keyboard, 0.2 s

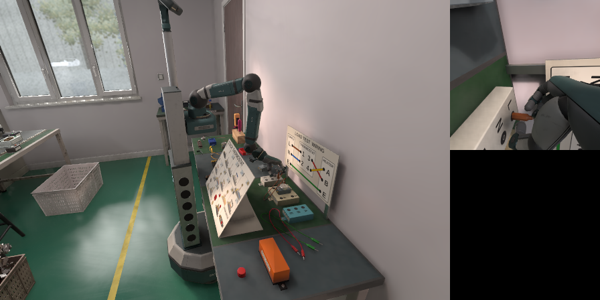R 284 643 1055, 24 74 -63, 97 -11 24, 12, tips 18 28 107, 17 66 108, 6 43 75. Base. Camera 1491, -2 40 92, 100 4 0

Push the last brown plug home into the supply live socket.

> a1 r17 w7 x3 thumb 0 4 -2 index 2 -4 -2 middle 0 0 -4
